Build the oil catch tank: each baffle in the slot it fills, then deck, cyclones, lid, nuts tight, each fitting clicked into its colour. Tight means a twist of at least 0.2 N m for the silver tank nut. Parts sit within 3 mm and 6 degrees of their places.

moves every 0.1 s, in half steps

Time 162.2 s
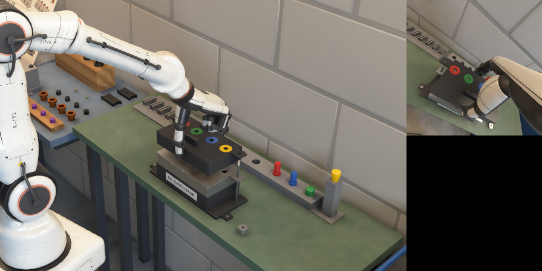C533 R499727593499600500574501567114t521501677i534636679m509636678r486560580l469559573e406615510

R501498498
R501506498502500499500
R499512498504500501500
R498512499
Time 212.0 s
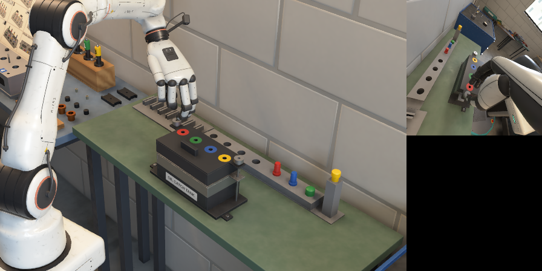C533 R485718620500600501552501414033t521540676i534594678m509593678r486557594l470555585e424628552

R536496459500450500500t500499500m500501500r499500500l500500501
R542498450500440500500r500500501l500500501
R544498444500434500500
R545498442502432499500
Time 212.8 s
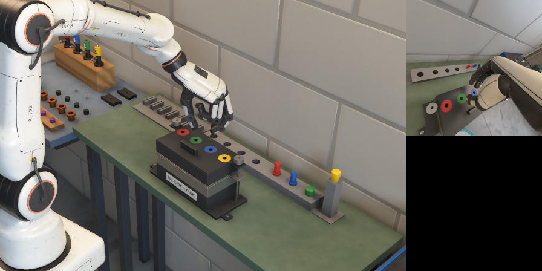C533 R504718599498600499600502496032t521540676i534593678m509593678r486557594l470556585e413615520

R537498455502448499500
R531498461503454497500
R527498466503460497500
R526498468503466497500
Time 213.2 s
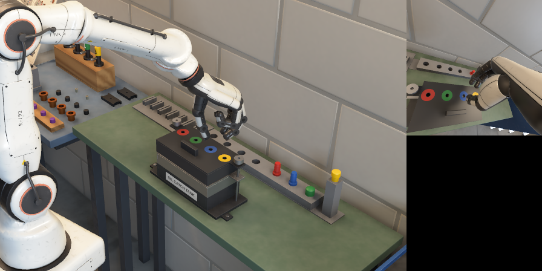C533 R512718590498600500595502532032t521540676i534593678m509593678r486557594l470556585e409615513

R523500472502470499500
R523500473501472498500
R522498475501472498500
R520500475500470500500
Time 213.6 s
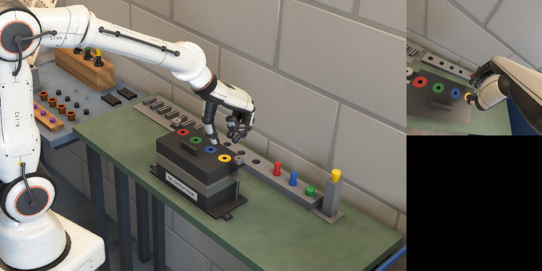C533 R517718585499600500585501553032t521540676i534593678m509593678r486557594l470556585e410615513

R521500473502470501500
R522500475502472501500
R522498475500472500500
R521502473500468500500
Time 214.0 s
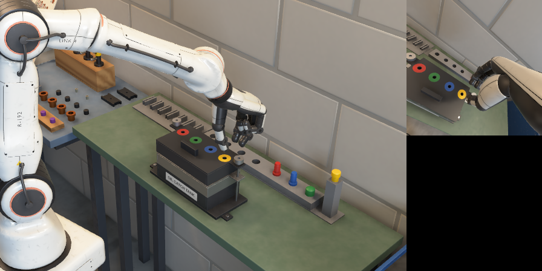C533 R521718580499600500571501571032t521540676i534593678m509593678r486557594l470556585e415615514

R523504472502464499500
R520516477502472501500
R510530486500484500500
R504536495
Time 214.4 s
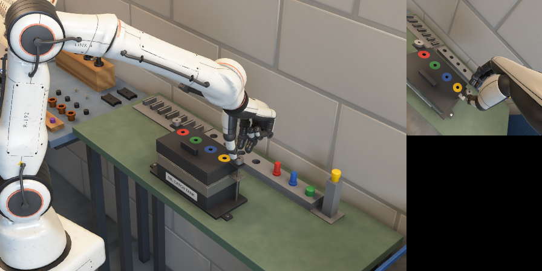C533 R525722575500600500554500584032t521540676i534593678m509593678r486557594l470556585e422616515

R499530498
R499518498500500500500
R499508498
hold
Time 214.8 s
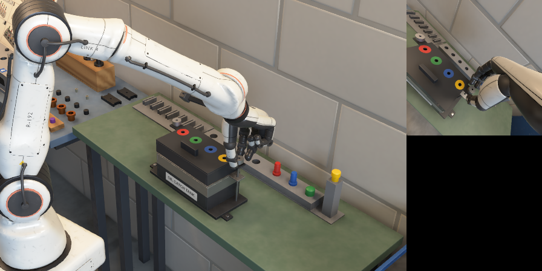C533 R526727575499600500554500584032t521540676i534593678m509593678r486557594l470556585e425617516

hold
R499498502
R500500506
R503500509
R504498514501500498500
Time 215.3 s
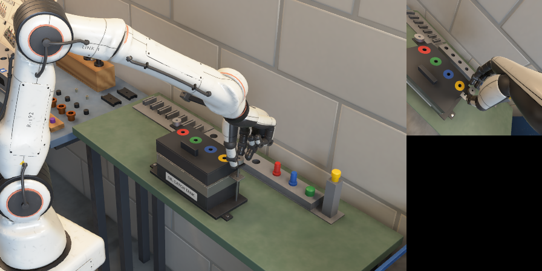C533 R526727576499600500554500584032t521540676i534593678m509593678r486557594l470556585e425617516

R495498524
R486498533
R497498539
R516498536t501507499
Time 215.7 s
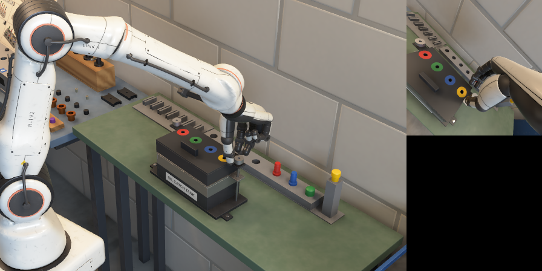C533 R525727583500600500554500584037t523535677i534593678m509593678r486557594l470556585e425617518

R535498521t499508499
R543500503t496509499
R539500481t492506499
R526500462t491500500
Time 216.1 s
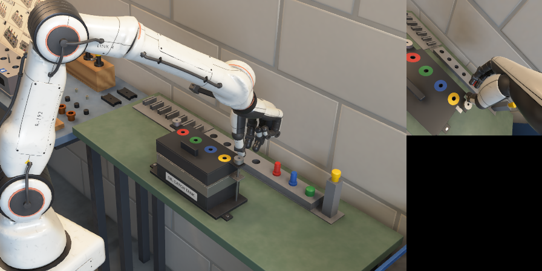C533 R532727585500600500554500584024t524548675i534593678m509593678r486557594l470556585e431619520

R501500454t493495501
R478500462t497493501
R465498479t500493501
R459500498t503493501
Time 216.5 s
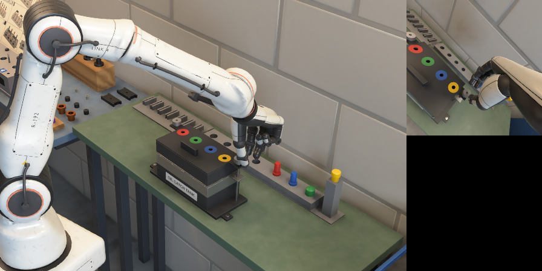C533 R530727577500600501554499584030t515542676i534593678m509593678r486557594l470556585e428618517

R463500518t505496501
R473500534t507500501
R494498540t506504500
R516498536t504506499
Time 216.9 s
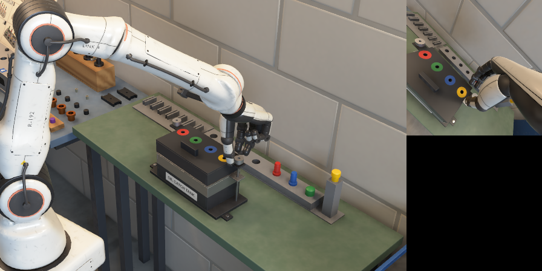C533 R525727583500600500554500584039t522533678i534593678m509593678r486557594l470556585e425617518

R535498523t501508498
R543498505t500514498
R542498486t496521497
R537496469t492527496
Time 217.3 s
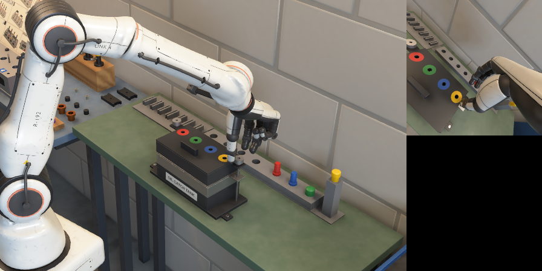C533 R530727584498600500555501584050t535522679i534593678m509593678r486557594l470556585e431619519

R520496460t490530496
R503498461t484530495
R489496474t479526495
R481496492t476520495
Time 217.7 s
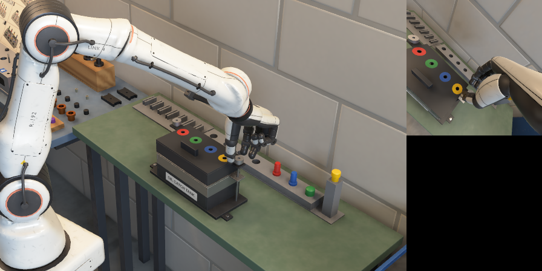C533 R528727578499600501555500583031t542541676i534593678m509593678r486557594l470556585e427618517

R482494511t476514496
R490496526t476510496
R507496533t477510495
R524494537t482511494
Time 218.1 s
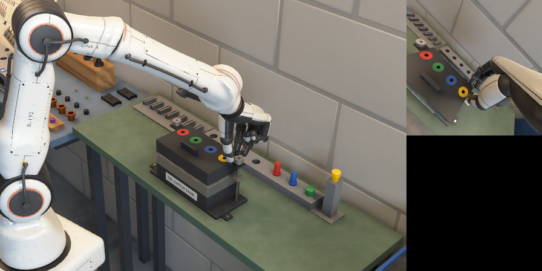C533 R524727582499600500555500584033t519539677i534593678m509593678r486557594l470556585e425617517

R543494524t486516494
R556496507t488523493
R557496486t488530492
R547496468t484536491
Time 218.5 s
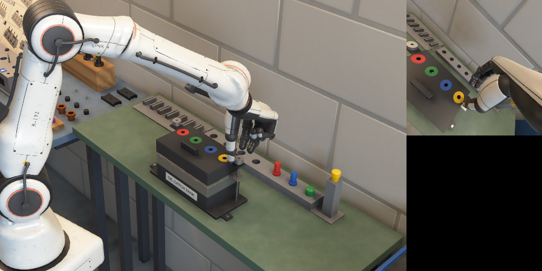C533 R528727584497600500556502583048t528525678i534593678m509593678r486557594l470556585e430619519

R531496459t479539490
R517496459t476538489
R502496471t475533490
R494494484t474527490
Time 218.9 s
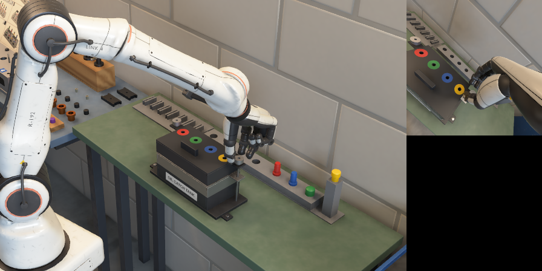C533 R526728579498600501556500583027t533545676i534593678m509593678r486557594l470556585e427618517

R496492484t472521491
R502492480t474518491
R507494483t477516492i500492499
Rt490514494i499487498
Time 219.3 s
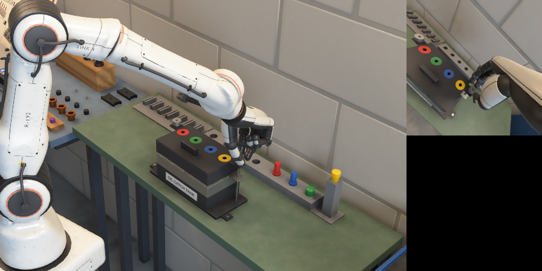C533 R525726575501600501555499583014t504560669i534596679m509593678r486557594l470556585e423617515

Rt499500500i500495499
Rt502494503i500501500
Rt505490504
Rt507488505
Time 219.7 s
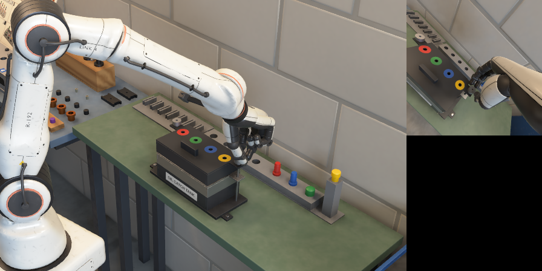C533 R525727575500600501554499584015t504556670i534592678m509593678r486557594l470556585e424617516

Rt509488505
Rt510489504
Rt511492503
R498500499t508495502
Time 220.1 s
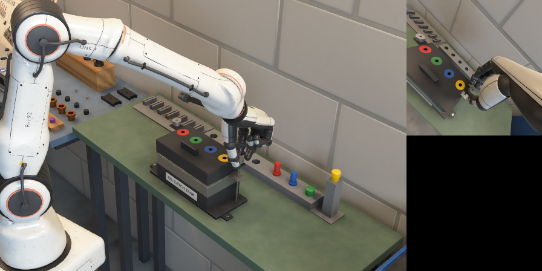C533 R525727575500600500554500584030t516542676i534593678m509593678r486557594l470556585e424617516

hold
R498498499
R498498499
hold
Rt501507500i500495500m500495500
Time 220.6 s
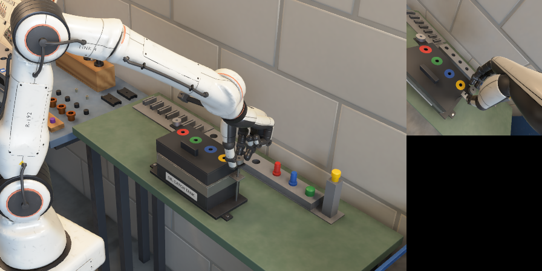C533 R525727575500600500554500584032t521540677i534593678m509593678r486557594l470556585e424617516

R499500498
R499500496t500507500i500494500m500495500
Rt500506500i500494500m500495500
Rt500506500i500494500m500495500
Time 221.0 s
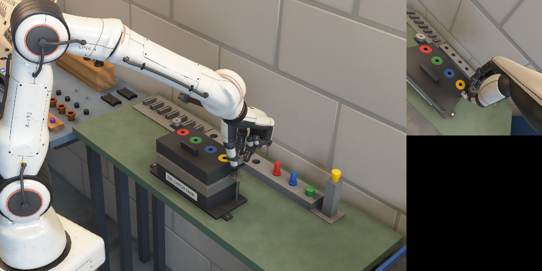C533 R525727575500600501554499584018t521547678i534587679m509587678r486557594l470556585e424617516

Rt500502499i500498499m500499499
R498502499499512502500t501516495i498492497m500494497r500500498l501500498
R498502499499530502500t503530488i497485494m499487493r500500496l501500496
R498500499500542500500t505540483i496480493m499482492r500500496
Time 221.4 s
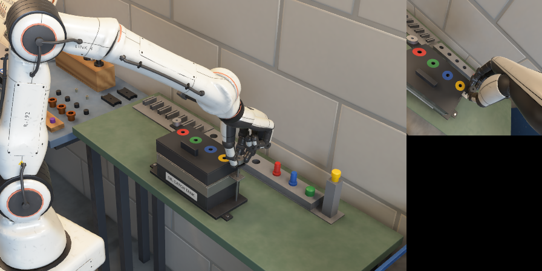C533 R525727575499600501563500578015t520549677i534585678m509586677r486557592l470556582e422616515

R498500499499542498500m499482492r500500496l501501496
R500498500499536498500r500500496l501501496
R500498500498532499500t506537484r500500496
R500498500498532499500r500501496l500501497
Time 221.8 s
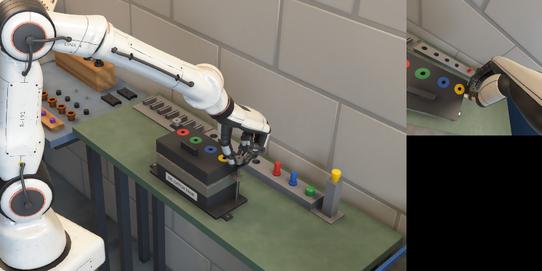C533 R525727575499600501584500554013t521551676i534584678m508585677r486557586l470557577e417616515

R499498502500530500500i496481493r499501496l500501497
R499498502500530500500
R499498502500530500500r499501497l500501497
R499498502498532499500
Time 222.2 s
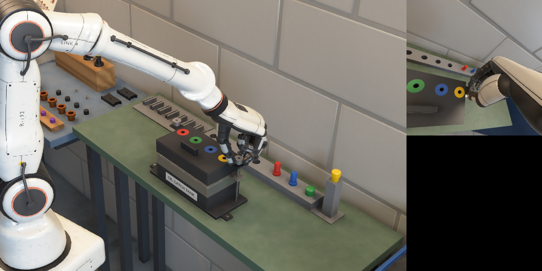C533 R525727575500600501594500534013t521551676i534584678m508585677r486558582l469558574e415615515

R499498502498534499500
R499498502499536502500r500502498l500501499
R499500502499542502500
R499498502498552499500
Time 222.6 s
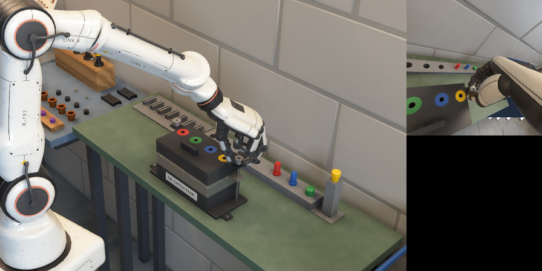C533 R525727575500600502600500504013t521551676i534584678m508585677r486560580l469560572e416615516

R499498502498562499500t505537484r500502499
R502498501498572501500
R502498501498582501500
R502498501498586501500
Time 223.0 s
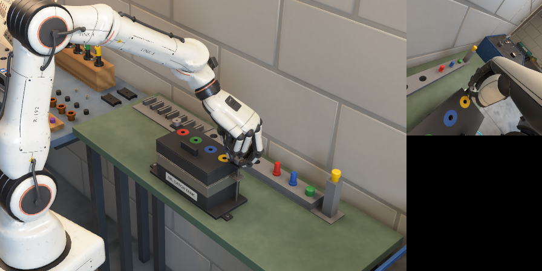C533 R525727576501600502587500450013t520551676i534584678m508585677r486561579l469560572e422617524

R502498501497586503500
R502498499499584504500
R502498499499578502500
R501498498499574502500
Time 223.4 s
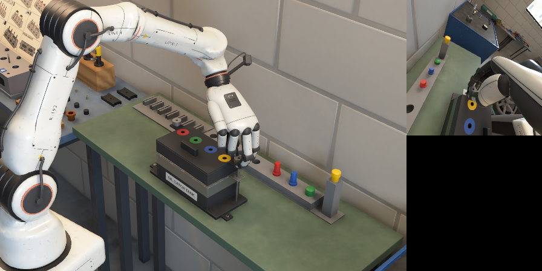C533 R525727576501600501549501413013t520550676i534584678m508585677r486561579l469560572e434624536

R501498498499568504500
R501498498499544504500
hold
hold
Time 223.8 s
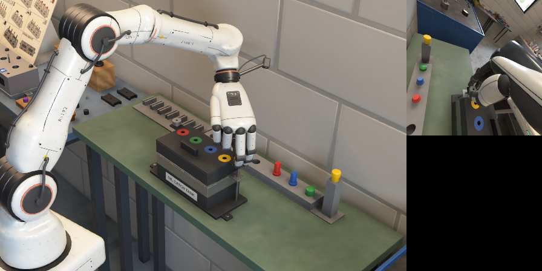C533 R526727576501600500518500402013t520551676i534584678m508585677r486561579l469560572e442629542

R499496496501524502500
R499496496501548502500
R499498496501556502500
R499496496501552502500
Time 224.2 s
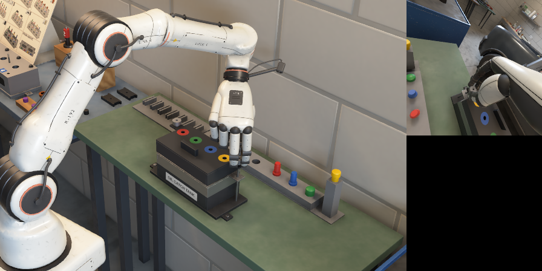C533 R526727576501600500485501401013t520550676i534584678m508585677r486561579l469560572e448634545

R499496498501532502500
hold
hold
R499496496502524501500
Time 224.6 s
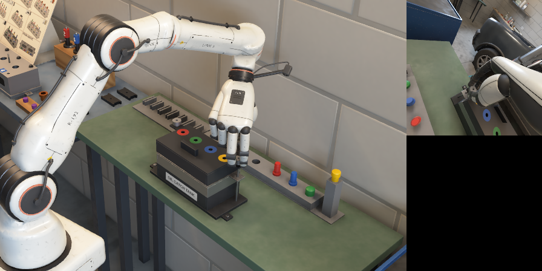C533 R526727576500600500475501403013t520550676i534584678m508585677r486561579l469560572e451637546

R499496496500548500500
R499496496499556502500
R499496496501552502500
R499496496504532501500
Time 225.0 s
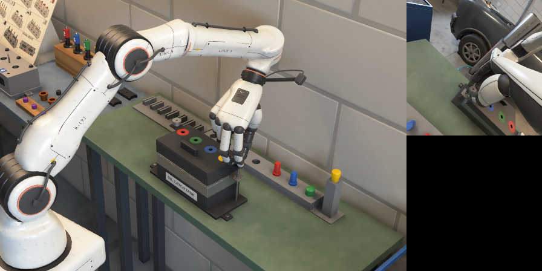C533 R526727576501600500441500420013t520550676i534583678m508585678r486561579l469560572e458643547

R497496497504512501500
R497496497t508538484
hold
Rt506529489i497486495m500487494
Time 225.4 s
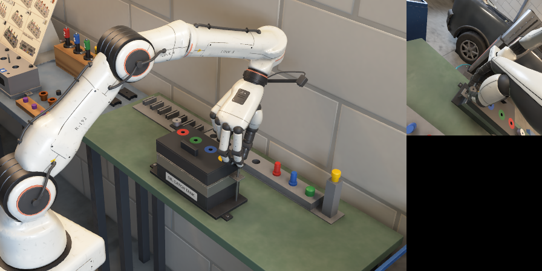C533 R526727576500600500439501421013t520550676i534583678m508585677r486561579l469560572e459643547

Rt501510497i499495498m500495498
Rt499500500i500501500m500501500
Rt500499500
Rt500499500i500502500m500502500
Rt500499499i500503500m500502500
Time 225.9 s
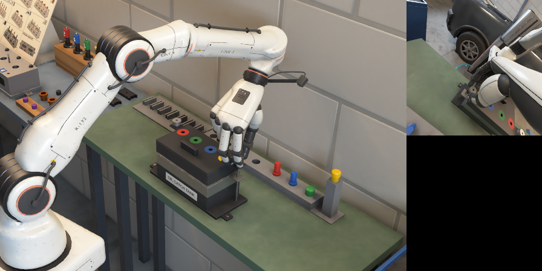C533 R526727576500600501439501421018t519547677i534585678m508587678r486561579l469560572e459643547

Rt501495499i500506500m500506500r500499502l500499502
Rt502491499i500508500m501509500
Rm501506500r500497508l501497507
Rt501496500m501501500r500498505l502496506
